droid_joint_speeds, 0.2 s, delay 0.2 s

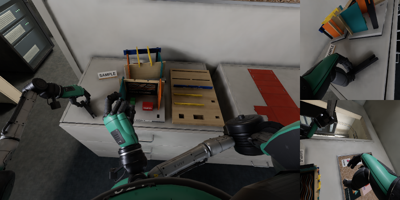R joints 37 28 -98 124 -77 -95 36, 357 -7 968, 90 -40 -18, 42 64 64, 42, tips 15 18 125, 24 75 125, 6 76 125, -10 40 66, -22 39 60. L joints 34 22 -18 65 59 -69 -61, 560 206 741, 0 1 -100, -49 87 1, 13, tips 15 -33 124, 24 -62 125, 7 -61 125, -10 -42 56, -22 -42 51. Torso joints 274. Base. Head -14 50. Camera 114 -19 1318, 55 -16 -82, -25 -97 2

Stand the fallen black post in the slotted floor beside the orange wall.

[0.00, 0.00, 0.00, 0.00, 0.00, 0.00, 0.00, 0.56, 0.000, 0.000, 0.000, 0.000, 0.000, 0.000, 0.000, 0.000, 0.000, 0.000, 0.000, 0.000, 0.000, 0.000, 0.000, 0.01, 0.08, 0.02, 0.26, 0.00, -0.17, 0.19, 0.99, 0.000, 0.000, 0.000, 0.000, 0.000, 0.000, 0.000, 0.000, 0.000, 0.000, 0.000, 0.000, 0.000, 0.000, 0.000, 0.000, 0.000, 0.000, 0.00, 0.00, 0.00]
